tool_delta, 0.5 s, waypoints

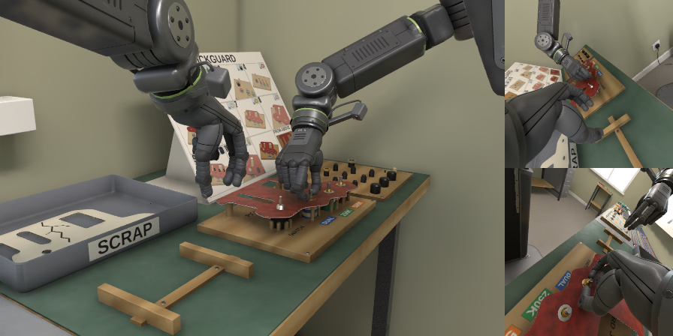R 95 244 697, 12 99 -9, -52 -2 -85, 8, tips 14 25 90, 15 54 91, 6 36 61, -8 34 54, -18 33 48. L -38 164 532, 0 100 0, -52 0 -85, 40, tips 13 -13 104, 20 -66 105, 6 -65 105, -8 -34 56, -18 -33 50. Base. Camera 273, 0 26 96, 100 -1 0

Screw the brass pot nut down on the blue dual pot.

R501502500507502448497t500502500i500498500m500500500r500500501l501500501 L500501500500500500499t501500500i500501500m500499500r499500499l500500500 B500500500
